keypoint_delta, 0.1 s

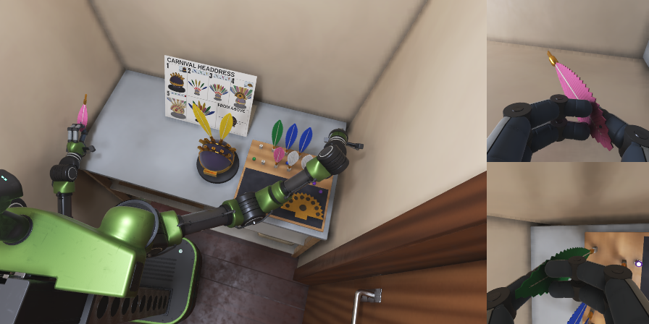R 371 994 533, 34 88 35, -16 42 -90, 0, tips 0 -23 146, 12 -12 126, -12 -12 126. L -715 1075 688, 5 -38 92, 3 93 38, 0, tips 0 22 146, 12 13 123, -12 14 121. Base. Camera 2022, 0 91 42, 100 0 0

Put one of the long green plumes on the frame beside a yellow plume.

R499477500t500512496i500493493m500493493 L500500500500504502500496498t500487496i500502499m500503499 B500500500
